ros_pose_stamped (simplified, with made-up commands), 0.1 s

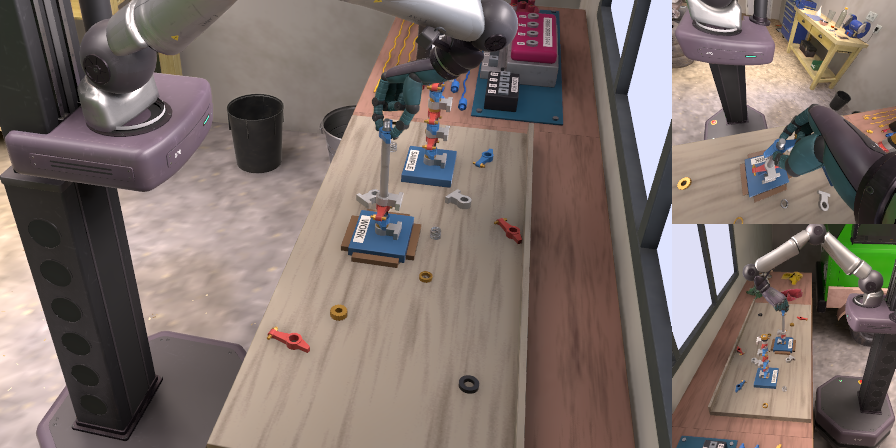R 479 96 258, -22 -31 -93, -82 58 0, 9, tips 15 30 124, 16 64 125, 7 45 63, -10 43 56, -22 42 51. Base. Camera 662 -987 864, -20 78 -59, 97 24 0
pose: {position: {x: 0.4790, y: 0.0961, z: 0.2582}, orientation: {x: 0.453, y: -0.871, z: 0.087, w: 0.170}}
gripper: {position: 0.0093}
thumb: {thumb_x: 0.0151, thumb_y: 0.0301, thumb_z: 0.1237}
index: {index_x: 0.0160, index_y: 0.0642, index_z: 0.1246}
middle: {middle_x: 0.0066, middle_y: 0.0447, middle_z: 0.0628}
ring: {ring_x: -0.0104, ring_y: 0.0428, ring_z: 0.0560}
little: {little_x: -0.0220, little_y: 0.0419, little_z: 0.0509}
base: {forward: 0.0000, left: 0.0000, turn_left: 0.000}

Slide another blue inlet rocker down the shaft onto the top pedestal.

pose: {position: {x: 0.4790, y: 0.0965, z: 0.2226}, orientation: {x: 0.452, y: -0.871, z: 0.087, w: 0.169}}
gripper: {position: 0.0000}
thumb: {thumb_x: 0.0163, thumb_y: 0.0445, thumb_z: 0.1195}
index: {index_x: 0.0178, index_y: 0.0504, index_z: 0.1205}
ring: {ring_x: -0.0102, ring_y: 0.0427, ring_z: 0.0559}
little: {little_x: -0.0216, little_y: 0.0419, little_z: 0.0508}
base: {forward: 0.0000, left: 0.0001, turn_left: 0.000}
